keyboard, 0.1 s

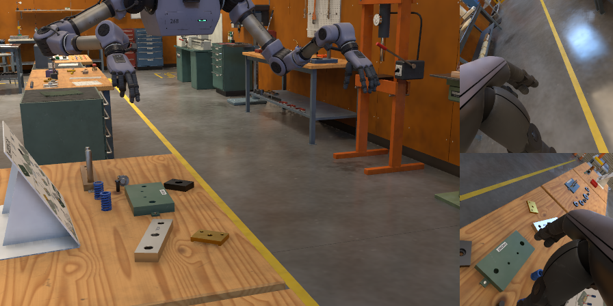R -332 260 1790, 0 100 0, 50 0 -87, 96, tips 15 -12 123, 26 105 124, 5 106 125, -11 40 66, -27 38 60. L 460 279 2043, 0 100 0, -50 0 87, 96, tips 15 12 123, 26 -105 124, 5 -106 125, -16 -106 122, -40 -102 103. Base. Camera 571, 0 25 97, 100 1 0

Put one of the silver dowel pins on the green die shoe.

R> a3 f2 e1 thumb 0 1 0 index 0 -1 0 middle 0 -1 0
